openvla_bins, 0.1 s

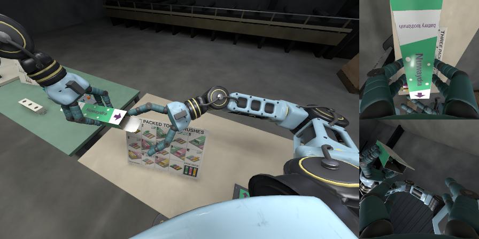R -99 33 335, -91 41 -7, 41 91 5, 101, tips 19 -59 131, 19 59 131, -19 59 131, -19 -58 131. L -257 -19 382, 23 57 79, 30 -81 50, 46, tips 19 30 130, 19 -32 131, -19 -31 131, -19 31 131. Base. Head -20 50. Camera 1565, 0 -64 -77

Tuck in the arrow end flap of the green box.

126 130 127 140 124 123 230 128 128 128 128 128 128 128 128 128 128 128 128 127 127 128 129 134 135 72 128 128 128 128 128 128 128 128 128 128 128 128 128 128 128 128 128
